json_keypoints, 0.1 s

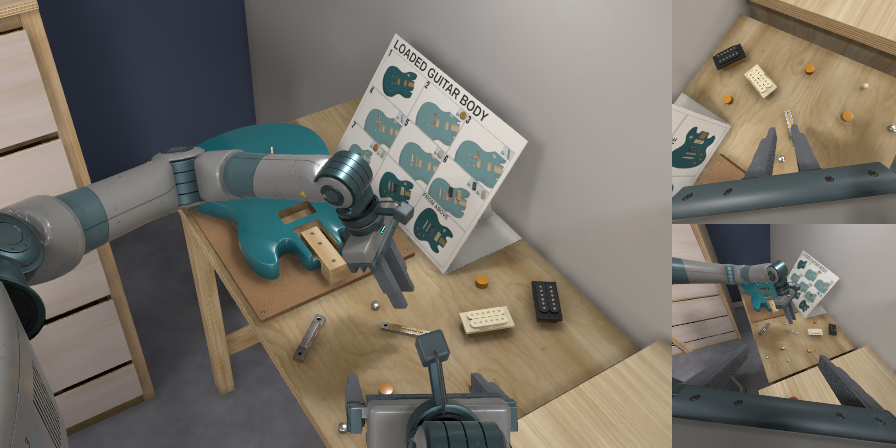R 552 -70 368, 14 73 -67, 98 -21 -3, 128. L 663 292 87, 35 -19 -92, -57 -82 -5, 28. Base. Camera 355 -528 1101, 16 70 -70, 97 -24 -1
{"right": {"points": [535.4, -157.5, 448.4, 479.3, -54.5, 370.1, 624.1, -85.2, 366.0]}, "left": {"points": [620.9, 315.0, 197.2, 649.4, 272.4, 86.1, 676.7, 311.5, 88.3]}, "base": [0.0, 0.0, 0.000]}

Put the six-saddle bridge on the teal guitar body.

{"right": {"points": [534.9, -157.6, 448.4, 479.0, -54.5, 370.2, 623.7, -85.2, 366.3]}, "left": {"points": [624.4, 295.2, 163.6, 657.7, 250.0, 54.9, 680.7, 291.9, 55.0]}}
